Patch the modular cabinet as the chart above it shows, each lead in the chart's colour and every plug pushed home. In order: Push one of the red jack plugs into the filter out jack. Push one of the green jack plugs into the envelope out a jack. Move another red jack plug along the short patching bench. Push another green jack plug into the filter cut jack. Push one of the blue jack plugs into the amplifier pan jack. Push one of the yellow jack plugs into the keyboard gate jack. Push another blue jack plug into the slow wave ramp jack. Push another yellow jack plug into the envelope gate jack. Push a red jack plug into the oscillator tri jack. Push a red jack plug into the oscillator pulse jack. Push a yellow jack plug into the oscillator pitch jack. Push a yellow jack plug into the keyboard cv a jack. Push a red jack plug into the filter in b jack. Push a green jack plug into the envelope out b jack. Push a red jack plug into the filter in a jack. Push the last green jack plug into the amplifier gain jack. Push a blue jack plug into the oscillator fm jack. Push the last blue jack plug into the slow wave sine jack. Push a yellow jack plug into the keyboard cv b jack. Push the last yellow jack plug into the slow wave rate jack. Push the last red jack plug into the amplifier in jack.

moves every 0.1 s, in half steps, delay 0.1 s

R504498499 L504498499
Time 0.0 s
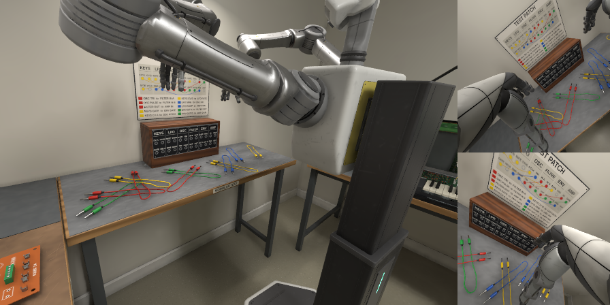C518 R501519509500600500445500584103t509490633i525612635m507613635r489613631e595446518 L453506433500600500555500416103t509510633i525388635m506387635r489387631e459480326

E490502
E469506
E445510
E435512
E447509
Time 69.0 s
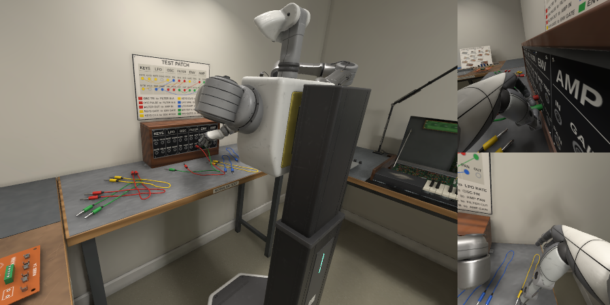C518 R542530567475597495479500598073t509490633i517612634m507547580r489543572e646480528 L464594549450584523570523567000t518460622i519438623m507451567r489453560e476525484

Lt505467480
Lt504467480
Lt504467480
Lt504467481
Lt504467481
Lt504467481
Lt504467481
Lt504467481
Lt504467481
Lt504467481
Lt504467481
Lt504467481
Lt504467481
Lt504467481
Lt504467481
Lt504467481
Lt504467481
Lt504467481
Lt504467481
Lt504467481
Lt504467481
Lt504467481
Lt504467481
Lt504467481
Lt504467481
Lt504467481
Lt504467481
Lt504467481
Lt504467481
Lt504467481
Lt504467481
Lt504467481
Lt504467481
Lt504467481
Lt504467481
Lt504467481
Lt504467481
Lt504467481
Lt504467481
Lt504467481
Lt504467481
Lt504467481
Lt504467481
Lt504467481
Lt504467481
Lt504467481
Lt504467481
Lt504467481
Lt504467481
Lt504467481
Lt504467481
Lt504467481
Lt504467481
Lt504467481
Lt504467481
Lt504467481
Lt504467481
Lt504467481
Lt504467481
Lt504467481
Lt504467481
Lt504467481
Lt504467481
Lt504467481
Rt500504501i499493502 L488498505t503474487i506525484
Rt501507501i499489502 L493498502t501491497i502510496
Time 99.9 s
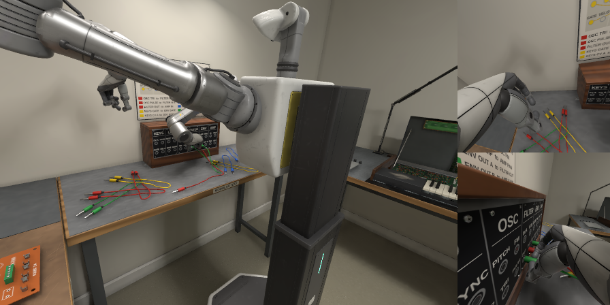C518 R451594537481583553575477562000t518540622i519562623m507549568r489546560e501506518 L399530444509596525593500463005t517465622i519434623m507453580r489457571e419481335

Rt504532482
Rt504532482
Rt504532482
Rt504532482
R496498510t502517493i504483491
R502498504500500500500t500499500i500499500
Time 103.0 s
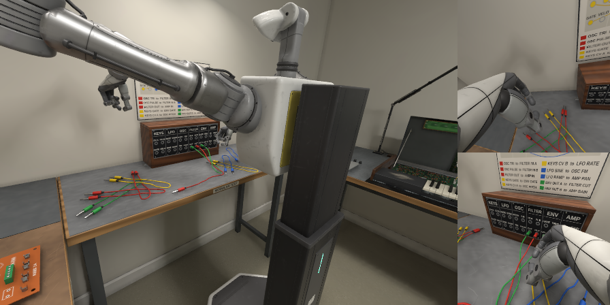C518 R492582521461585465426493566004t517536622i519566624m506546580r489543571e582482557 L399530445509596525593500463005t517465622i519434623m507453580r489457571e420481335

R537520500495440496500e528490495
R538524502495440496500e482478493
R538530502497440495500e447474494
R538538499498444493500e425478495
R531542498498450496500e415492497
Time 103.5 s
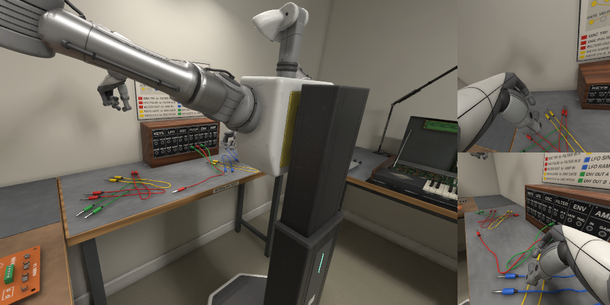C518 R504588519488585449402498519004t517536622i519566624m506546580r489543571e587480555 L398530445509596525593500463005t517465622i519434623m507453580r489457571e419481335

R524542497498460496500e419504499
R515540498500476497500e442516503
R510534495501488498500e466524505
R505524497e489522506
R504512498e492516503
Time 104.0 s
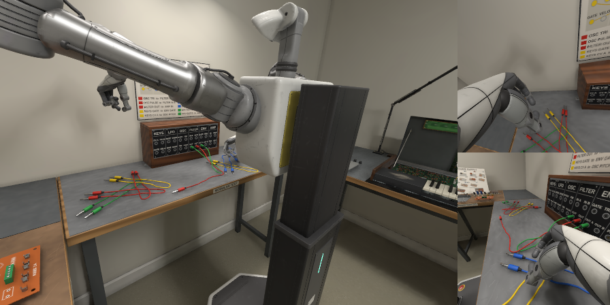C518 R509598518504585447400500493004t517536622i519566624m506546580r489543571e573482556 L398531445509596525593500463005t517465622i519434623m507453580r489457571e420481335

R503504500e496506502
R501500498500500500500
hold
hold
hold
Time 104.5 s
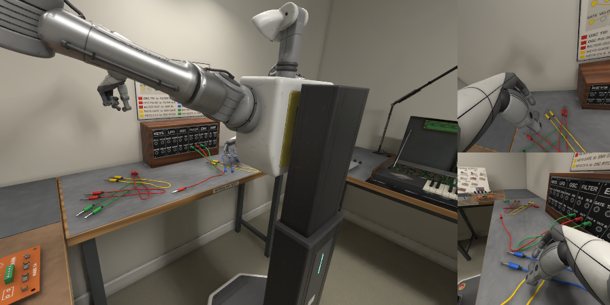C518 R509599518504585447400500493004t517536622i519566624m506546580r489543571e572483556 L398531445509596525593500463005t517465622i519434623m507453580r489457571e420481335

R505504486
R507510471500500503500e495516503
R507522456498498506500
R509532450499498507500
R508542457498500506500
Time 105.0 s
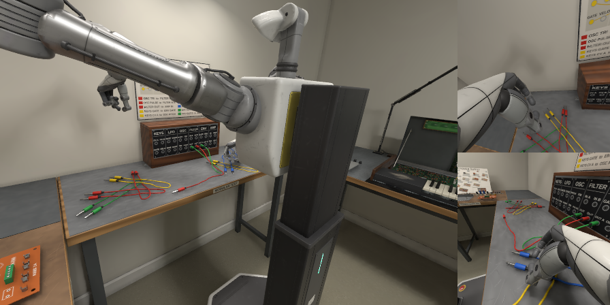C518 R510603511502585447400498492004t517536622i519566624m506546580r489543571e572487557 L398531445509596525593500463005t517465622i519434623m507453580r489457571e420481335

R508546470499500504500
R506538484e496550507
R504526493e492530503
R501512496e496516502
R503506497e494508500
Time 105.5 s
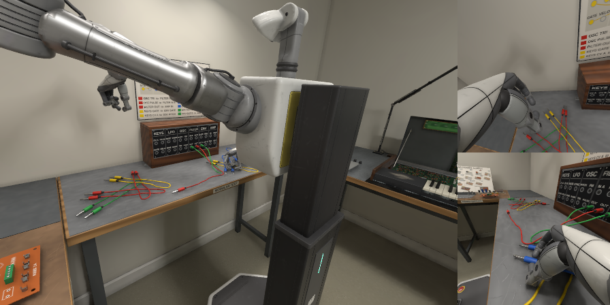C518 R510612506501584446400495492004t517536622i519566624m506546580r489543571e574500560 L398530445509596525593500463005t517465622i519434623m507453580r489457571e420481335

R503500500500500500500
R504500501501500496500
R508500499501496493500
R511500499501494493500
R510498501501492496500
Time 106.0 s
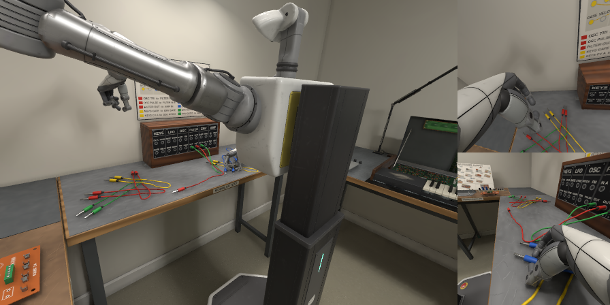C518 R511613505504584447400499490004t517536622i519566624m506546580r489543571e571499560 L398530445509596525593500463005t517465622i519434623m507453580r489457571e420481335

R510500501
hold
hold
hold
Rt500499500
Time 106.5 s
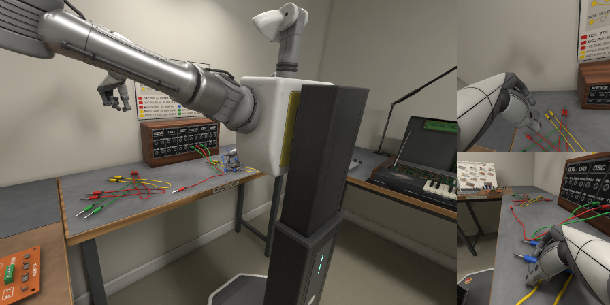C518 R513613506507585447401500487004t517536622i519566624m506546580r489543571e568497559 L398530445509596525593500463005t517465622i519434623m507453580r489457571e420481335

Ri499500499
hold
R501498498
hold
hold
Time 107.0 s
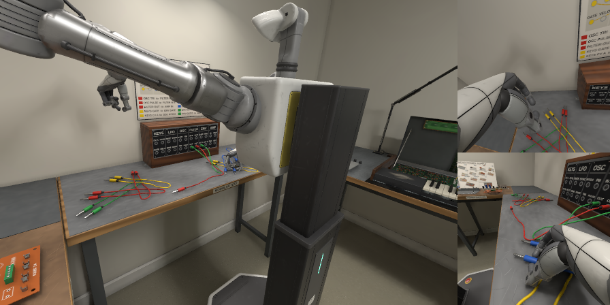C518 R513613506507585447401500487005t517535622i518566623m506546580r489543571e568497559 L398531445509596525593500463005t517465622i519434623m507453580r489457571e420481335

R501500498
hold
hold
hold
hold
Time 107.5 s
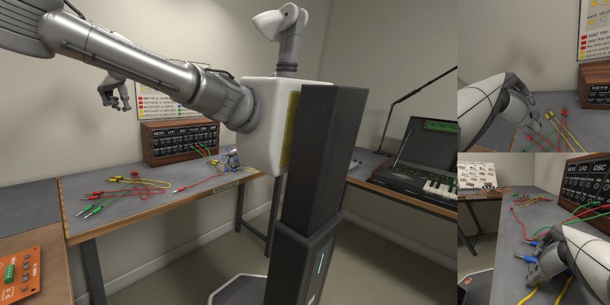C518 R512613505507585447401500487005t517535622i518566623m506546580r489543571e568497559 L398531445509596525593500463005t517465622i519434623m507453580r489457571e420481335

Rt500502501i500497501
Rt501504501i501496501
Ri501495500
R504500498t501506500i500499500
Rt501511496i501490495m500501499r500500499
Rt502520491i504480488m500500497r500500497
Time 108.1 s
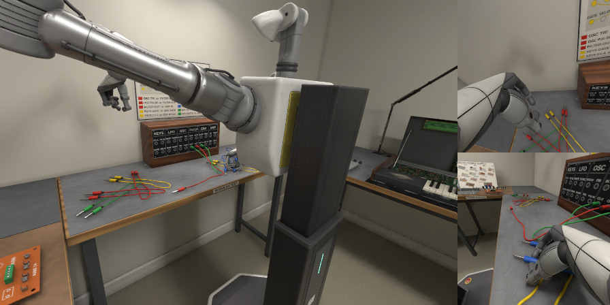C518 R512613505507585447401500487001t517538623i519564625m506546580r489543571e568497559 L398531445509596525593500463005t517465622i519434623m507453580r489457571e420481335

Rt503527485i506472481m500500496
Rt502522489i505477486r500500497
Rt501517493i503483491m500500497r500500497
Rt501512496i503487494m500500497r500500497
R503496500t501512496i501487494m500500497r500500497
